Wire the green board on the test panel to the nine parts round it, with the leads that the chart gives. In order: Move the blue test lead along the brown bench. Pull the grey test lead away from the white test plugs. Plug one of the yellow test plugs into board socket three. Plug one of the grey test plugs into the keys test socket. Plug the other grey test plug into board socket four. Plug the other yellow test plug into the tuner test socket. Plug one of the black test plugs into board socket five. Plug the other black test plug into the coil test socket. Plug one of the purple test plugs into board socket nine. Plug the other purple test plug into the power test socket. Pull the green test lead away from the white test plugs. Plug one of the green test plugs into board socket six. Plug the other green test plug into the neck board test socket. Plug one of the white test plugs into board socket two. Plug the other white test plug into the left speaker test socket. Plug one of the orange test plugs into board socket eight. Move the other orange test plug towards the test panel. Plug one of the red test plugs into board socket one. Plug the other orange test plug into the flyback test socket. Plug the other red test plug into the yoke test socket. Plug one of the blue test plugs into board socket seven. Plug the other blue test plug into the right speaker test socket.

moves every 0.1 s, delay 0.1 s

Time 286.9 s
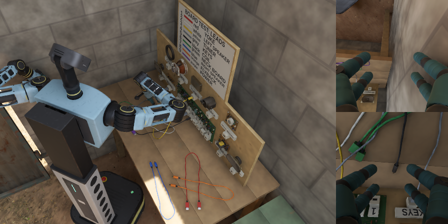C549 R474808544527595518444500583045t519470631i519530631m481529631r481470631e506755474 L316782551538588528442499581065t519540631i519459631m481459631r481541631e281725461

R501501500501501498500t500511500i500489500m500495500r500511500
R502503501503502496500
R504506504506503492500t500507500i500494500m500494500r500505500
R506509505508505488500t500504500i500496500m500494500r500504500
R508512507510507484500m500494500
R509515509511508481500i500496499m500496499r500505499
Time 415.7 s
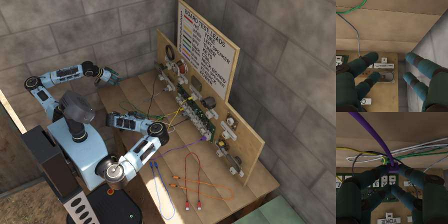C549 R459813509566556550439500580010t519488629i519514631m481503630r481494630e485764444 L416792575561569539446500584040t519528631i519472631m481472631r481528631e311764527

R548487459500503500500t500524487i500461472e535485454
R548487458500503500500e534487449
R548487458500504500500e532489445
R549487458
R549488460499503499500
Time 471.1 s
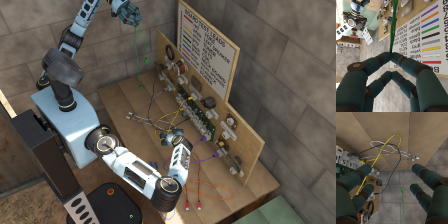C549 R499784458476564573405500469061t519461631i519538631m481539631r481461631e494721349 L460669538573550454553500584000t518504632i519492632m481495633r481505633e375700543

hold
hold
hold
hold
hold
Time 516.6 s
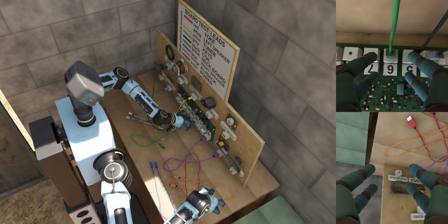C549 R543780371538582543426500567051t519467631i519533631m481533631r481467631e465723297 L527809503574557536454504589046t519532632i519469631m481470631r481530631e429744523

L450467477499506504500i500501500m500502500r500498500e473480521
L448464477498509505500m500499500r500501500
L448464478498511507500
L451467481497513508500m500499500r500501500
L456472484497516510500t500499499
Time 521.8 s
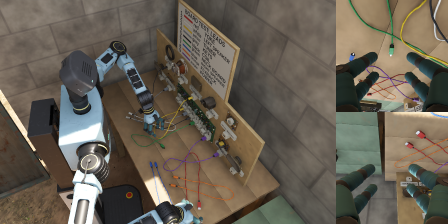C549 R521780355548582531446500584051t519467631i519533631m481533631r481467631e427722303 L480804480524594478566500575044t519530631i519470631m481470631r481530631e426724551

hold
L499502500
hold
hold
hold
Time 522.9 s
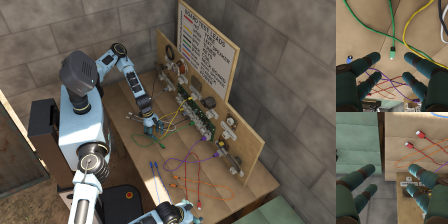C549 R521780355548582531446500584051t519467631i519533631m481533631r481467631e427722303 L480809479530592475565500576034t519525631i519475631m481475631r481525631e425727551

L503516488484500481500t500494498i500509497m500510497r500490497
L503517488483499480500t500498500i500501500m500501500r500499500
L505518490483500480500t500495499i500510497m500510497r500490497
L508519492484500481500t500501501i500497501m500497501r500503501
L511520495486500483500
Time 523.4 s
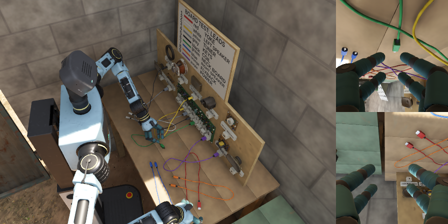C549 R521780355548582531446500584051t519467631i519533631m481533631r481467631e427722303 L482815474550575458565500576021t519519630i519482630m481482630r481517630e418735552

L513521498488500486500t500503501
L511520500491500490500i500497501
L509518501494500493500
L505514501
L502510501
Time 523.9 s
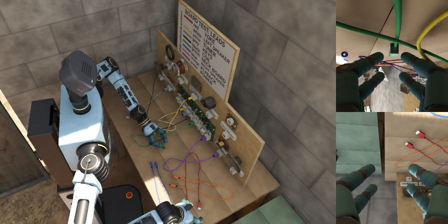C549 R521780355548582531446500584051t519467631i519533631m481533631r481467631e427722303 L488822472562558447565500576025t519521631i519479631m481480631r481520631e411747548

Lr500501500
L500502500m500499500
hold
hold
Lt500496500i500504500m500504500r500496500
hold
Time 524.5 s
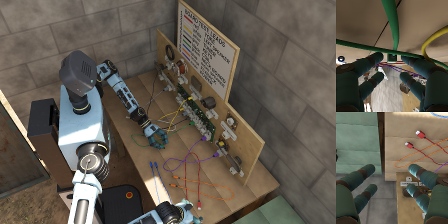C549 R521780355548582531446500584051t519467631i519533631m481533631r481467631e427722303 L488824472563556447565500576026t519521631i519479631m481479631r481521631e410750547

Lt500496500i500505500m500504500r500496500
Lt500496500i500505500m500504500r500496500
Lt500496500i500505500m500504500r500496500
Lt500496500i500505500m500504500r500496500
Lt500495500i500505500m500504500r500496500
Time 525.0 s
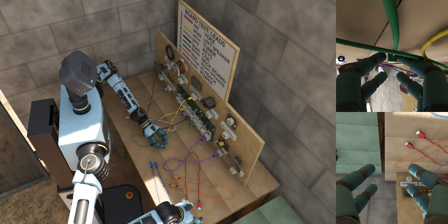C549 R521780355548582531446500584051t519467631i519533631m481533631r481467631e427722303 L488824472563556446565500576015t519515631i519484631m481485631r481515631e410750547

Lt500495500i500506500m500504500r500496500
Lt500499500i500503499m500504500r500496500
Lt500501500i500501499m500504500r500496500
Lm500504500r500496500
Lm500504500r500496500
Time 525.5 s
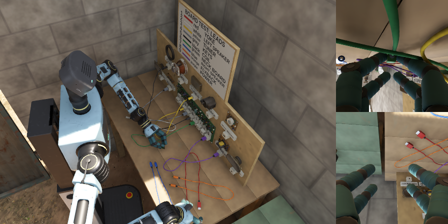C549 R521780354548582531446500584051t519467631i519533631m481533631r481467631e427722303 L488824472563556446565500576012t519513631i519485631m481491631r481509631e410750547

Lm500504500r500501500
Li500501500m500504500
Lm500505500
Lt500499500m500501500r500499500
Lt500489495i500517493m500515492r500483492
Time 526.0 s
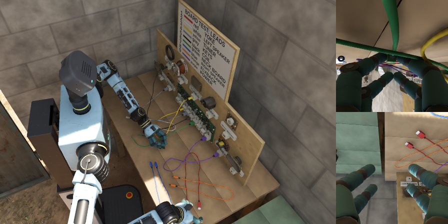C549 R521780355548582531446500584051t519467631i519533631m481533631r481467631e427722303 L488824472563556446565500576012t519513631i519485631m481495631r481510631e410750547

Lt500479489i500532482m500528480r500469481
Lt500473483i500540471m500537468r500461469
Lm500536469r500463470
Lt500475485r500463471
Li500539472
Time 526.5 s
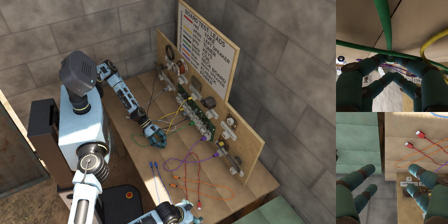C549 R521780355548582531446500584051t519467631i519533631m481533631r481467631e427722303 L488824472563556446565500576006t519509629i519487631m481497630r481506630e410750547

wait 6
L499499501
L499496501
L500491500
L501481498500499500500t500480489i500533479m500530477r500469478
L504472496500497500500t500486493i500526486m500523485r500476486
L511463491500493500500t500490496i500520491m500517490r500482491
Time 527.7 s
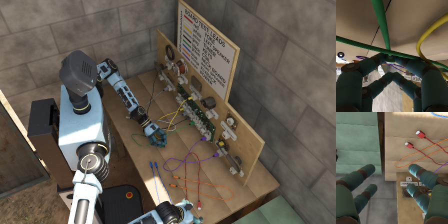C549 R521780355548582531446500584051t519467631i519533631m481533631r481467631e427722303 L489821472563556447564500577006t519509629i519487631m481497630r481507630e410749548

L520456486500488500500
L530452479500483499500r500481490
L537450474500479499500
L542449470500476499500e546515480
L543449469500474500500t500486494i500524488m500522487r500477487
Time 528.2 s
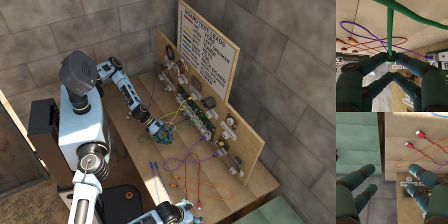C549 R521780355548582531446500584051t519467631i519533631m481533631r481467631e427722303 L499804466573556460548499587007t519510630i519487631m481497630r481507631e418746548

L542450469500473500500t500483492i500528484m500525483r500473483
L541451469500473500500t500481490i500532481m500529479r500470480
L537452470500473500500t500478488i500535477m500532475r500467476
L533454470500473499500t500476486i500538474m500535472r500464473
L529456471500473499500t500475485i500539472m500536470r500463471
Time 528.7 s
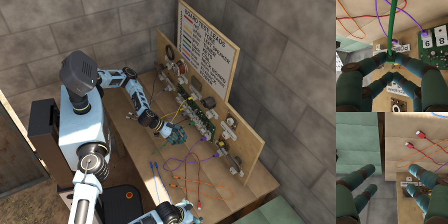C549 R521780354548582531446500584051t519467631i519533631m481533631r481467631e427722303 L516786454582557488515499599006t519509629i519487631m481497630r481506630e439753534

L526458472500472499500
L524459473499472500500e545495432
L524460475499473500500
L526466478500475499500
L529474482500478499500
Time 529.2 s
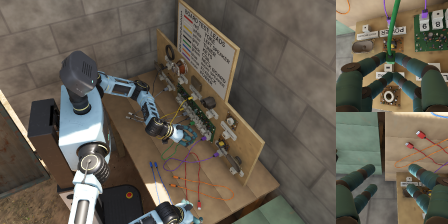C549 R521780354548582531446500584051t519467631i519533631m481533631r481467631e427722303 L527770444581556517479500598006t519509629i519487631m481497630r481506630e457754509

L533487489500483499500
L537497496500487499500
L540506502500490500500
L542511505500492499500
L541513506499494499500
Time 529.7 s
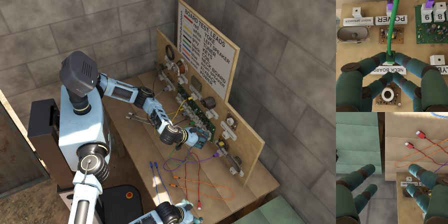C549 R521780354548582531446500584051t519467631i519533631m481533631r481467631e427722303 L541766441575556535459499591006t519509629i519487631m481497630r481506630e465748491

L536513506499495499500
L528510505
L520507504500498499500
hold
hold
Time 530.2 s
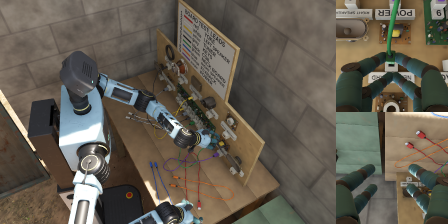C549 R521780354548582531446500584051t519467631i519533631m481533631r481467631e426722303 L553771443573556539453499588006t519509629i519487631m481497630r481506630e466745483

Lt500478487i500537474m500533473r500466474
L500500501t500483492i500530482m500527481r500473482
Lt500489495i500522489m500519488r500481489
Lt500490496i500520490m500518490r500482490
hold
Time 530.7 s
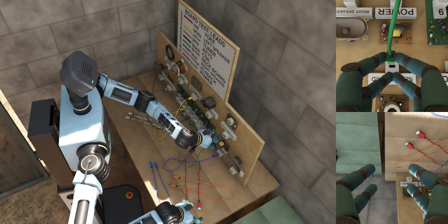C549 R521780354548582531446500584051t519467631i519533631m481533631r481467631e426722303 L554771443573556539453499588007t519510630i519487631m481496630r481507630e466745482

hold
hold
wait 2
L498499503493500497500
L497499505486500493500
L496499507481500490500
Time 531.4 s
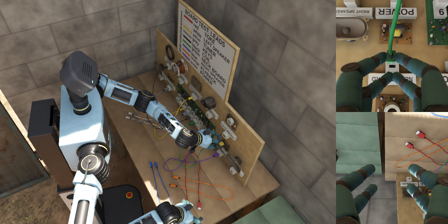C549 R521780354548582531446500584051t519467631i519533631m481533631r481467631e427722303 L554771443573556539453500588007t519510630i519487631m481496631r481507630e466745482

L496498507478501489500
L496499507478501489500t500487495i500522489m500520488r500480489
L496499507478501488500t500488495i500520490m500518489r500482490
L496499507478501488500t500486493i500524487m500522486r500478487e487516527
L496500507478501488500t500483491i500528484m500526482r500474483
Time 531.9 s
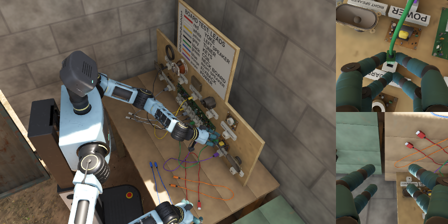C549 R521780355548582531446500584051t519467631i519533631m481533631r481467631e426722303 L554771445581554523456531584007t519510630i519487631m481496631r481507630e463752493

L497500507478501488500t500484492i500527486m500524484r500475485
L497501507478501488500t500487494i500523488m500521487r500479488
L497501507478501488500t500486493i500524487m500522486r500478487
L497502507478501488500t500483492i500528484m500526483r500474484
L498502507478501488500t500481490i500532481m500529479r500471480
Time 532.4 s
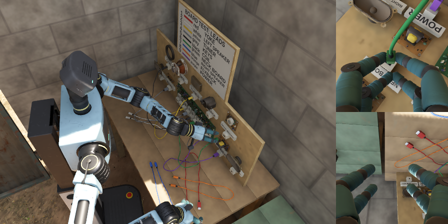C549 R521780354548582531446500584051t519467631i519533631m481533631r481467631e426722303 L553771447589545507464561571007t519510630i519487631m481496630r481507630e456759502

L498502506478501488500t500478487i500535477m500532475r500467476
L498502506478501488500t500476486i500538474m500535472r500465473
L498502506478501488500t500475485i500539472m500536470r500463471
L499503506478501488500
L499502506478501488500
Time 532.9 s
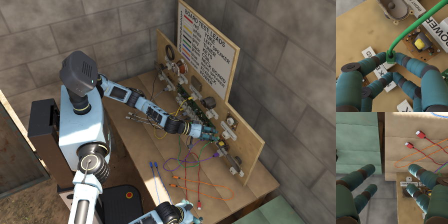C549 R521780354548582531446500584051t519467631i519533631m481533631r481467631e427722303 L553772449595530495476584549006t519509629i519487631m481497630r481506630e448766507

L499503505478501488500e479516498
L499503505478501488500e479517494
L500503505478501487500e479518489
L500504504478501487500
L500503504478501487500
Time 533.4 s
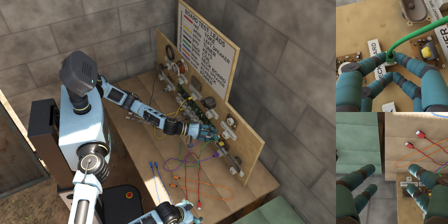C549 R521780354548582531446500584051t519467631i519533631m481533631r481467631e427722303 L553772450598512487491597522006t519509629i519487631m481497630r481506630e440772506

L499504503479501489500
L499504503485501492500
L498503502
Lt500478487i500537475m500533473r500466474
Lt500483491i500530482m500527481r500473482
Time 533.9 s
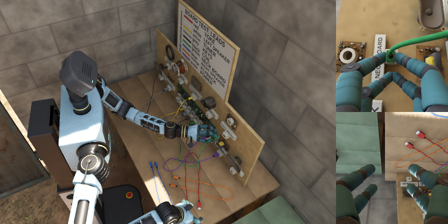C549 R521780354548582531446500584051t519467631i519533631m481533631r481467631e427722303 L554773451599496485504600498006t519509629i519487631m481497630r481506630e433779497

Lt500489495i500522489m500519488r500481489
Lt500490496i500520490m500518490r500482490
hold
hold
hold
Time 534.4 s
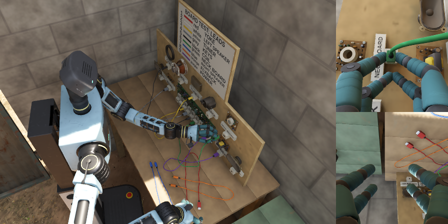C549 R521780354548582531446500584051t519467631i519533631m481533631r481467631e427722303 L554773451599495485505600497007t519510630i519487631m481496630r481507630e432779497

hold
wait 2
L502499499500499501500
L505499497500498501500
L507498496500496502500
L508499495500496502500
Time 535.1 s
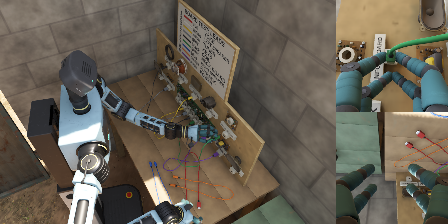C549 R521780354548582531446500584051t519467631i519533631m481533631r481467631e427722303 L555773451599496486504600497007t519510630i519487631m481496631r481507630e433779496

L507498497
L505499500500498501500
L503499501
L501499502
L501499502
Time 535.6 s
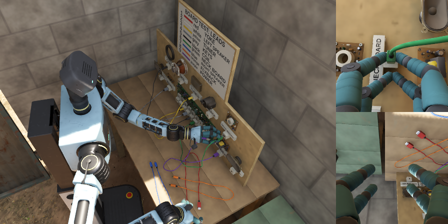C549 R521780354548582531446500584051t519467631i519533631m481533631r481467631e427722303 L558773450599497489502600497007t519510630i519487631m481496631r481507630e436778493

L501499502
L501499502
hold
hold
hold
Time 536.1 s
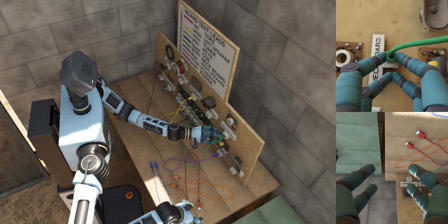C549 R521780354548582531446500584051t519467631i519533631m481533631r481467631e427722303 L558773450599497489502600497007t519510630i519487631m481496631r481507630e436778493

hold
hold
Lt500488494i500519491
L498499501
hold
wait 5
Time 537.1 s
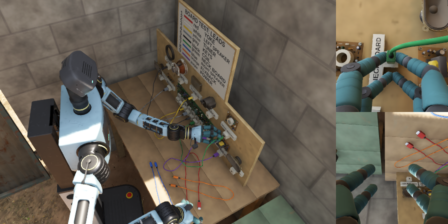C549 R521780354548582531446500584051t519467631i519533631m481533631r481467631e427722303 L558773450599497489502600497007t519510630i519487631m481496631r481507630e436778493

L499499501
L500499501
L501499502
L502499503
L502499503
L503499503
Lt500487494i501522489m500520487r500480488
Lt500484492i501526486m500524484r500476485
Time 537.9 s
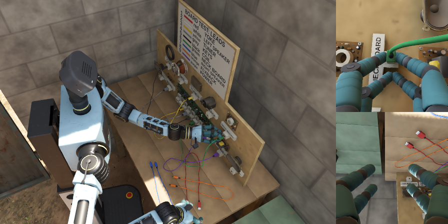C549 R521780354548582531446500584051t519467631i519533631m481533631r481467631e427722303 L559773451599497489502600497007t519510630i519487631m481496631r481507630e437777493

Lt500482491i501529483m500528481r500472482
Lt500479489i501533480m500531478r500469479
L499500502t499477487i501536476m500533474r500466475
L499499502t499475485i501539473m500536470r500463471
hold
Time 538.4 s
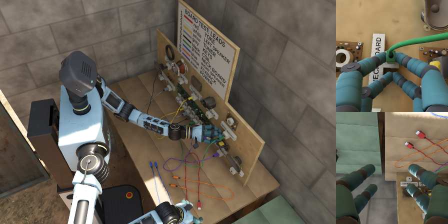C549 R521780354548582531446500584051t519467631i519533631m481533631r481467631e427722303 L559773451599497489502600497006t519510629i519487631m481497630r481506630e437777493

L499499500t500475485
hold
L500500501
L500499501t500477487i501536476m500533473r500466474
L501499502t500476486i501537474m500534472r500465473
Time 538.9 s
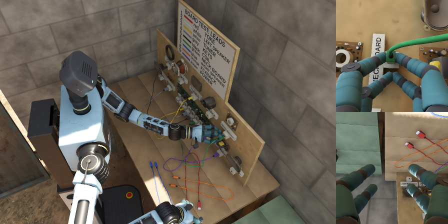C549 R521780354548582531446500584051t519467631i519533631m481533631r481467631e427722303 L559773450599497489502600497006t519510629i519487631m481497630r481506630e437777493

Lt500475485i501539472m500536470r500464471
L501499502
L502499502
hold
L502500502
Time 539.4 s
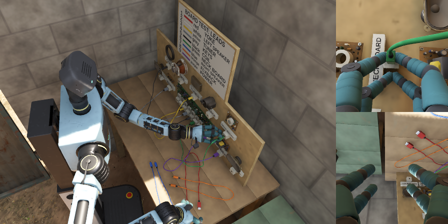C549 R521780354548582531446500584051t519467631i519533631m481533631r481467631e427722303 L560773450599497489502600497006t519509629i519487631m481497630r481506630e437777493

L502500503
L503500503
L503500503500500500500
L503500503500501500500
L503500503500502500500
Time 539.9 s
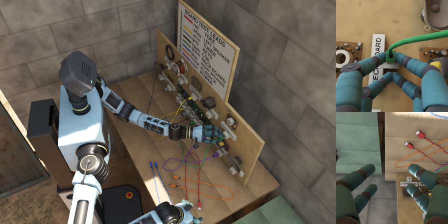C549 R520780354548582531446500584051t519467631i519533631m481533631r481467631e427722303 L560773450599497489502600497006t519509629i519487631m481497630r481506630e438777493

L502500503500502500500
L502499503500502500500
hold
L502499502500502500500
hold
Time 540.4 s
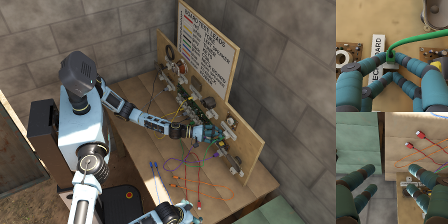C549 R520780354548582531446500584051t519467631i519533631m481533631r481467631e427722303 L560773451599497486502600497006t519509629i519487631m481497630r481506630e438777494

L502500502500502499500
L501500502
L500499502
hold
L499499501
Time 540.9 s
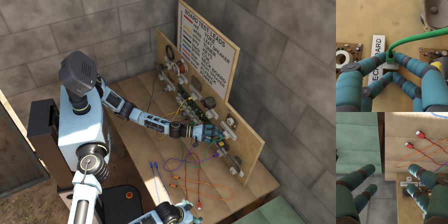C549 R520780354548582531446500584051t519467631i519533631m481533631r481467631e427722303 L560773451599496484503600497006t519509629i519487631m481497630r481506630e438777495

hold
L499498500
L499498499
hold
L500499499
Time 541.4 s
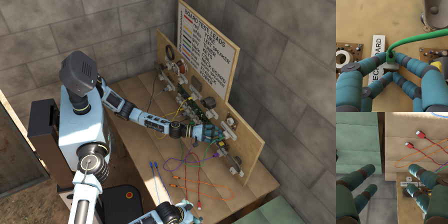C549 R521780354548582531446500584051t519467631i519533631m481533631r481467631e427722303 L560773451599497484503600497006t519509629i519487631m481497630r481506630e437777495

L501499500
hold
hold
L501498501
L502499501
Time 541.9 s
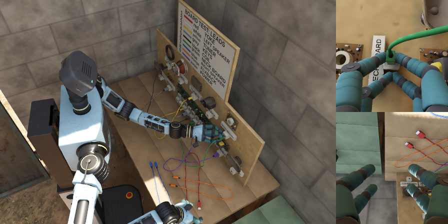C549 R520780354548582531446500584051t519467631i519533631m481533631r481467631e427722303 L560773450599497484503600497006t519509629i519487631m481497630r481506630e438777495

hold
L501498501
hold
L499500501
L500501501
